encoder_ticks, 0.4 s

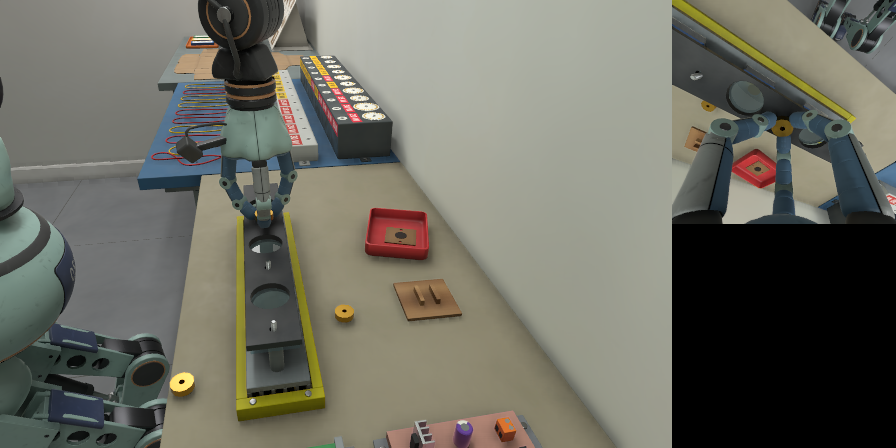R joints 35 12 121 9 39 -116, 311 -226 104, 1 -1 -100, 26 97 -1, 19, tips 0 -18 146, 14 8 146, -15 8 146. Torso joints 197. Base. Camera 142 -744 414, 41 75 -52, 88 -47 1
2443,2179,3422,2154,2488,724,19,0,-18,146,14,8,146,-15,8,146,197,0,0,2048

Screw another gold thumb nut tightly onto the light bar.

2443,2183,3418,2155,2491,1316,4,0,-7,140,1,-2,138,-1,-2,138,197,0,0,2048
